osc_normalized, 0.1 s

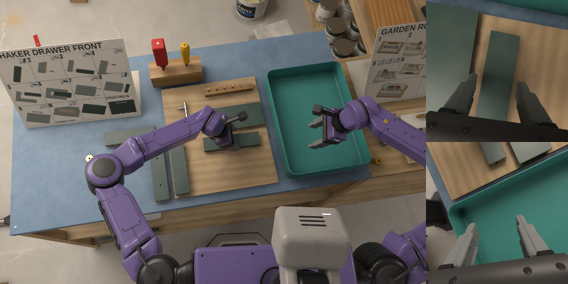R 472 -207 1005, 5 37 -93, 99 -14 0, 60. L 508 40 902, 3 -42 -91, -100 -9 1, 62. Base. Camera 86 125 2066, 33 -1 -94, -4 -100 0

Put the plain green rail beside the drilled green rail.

[0.000, 0.000, 0.000, 0.000, 0.000, 0.000, -0.28, 0.001, -0.002, -0.003, 0.000, 0.000, 0.000, -0.32, 0.000, 0.000, 0.000]
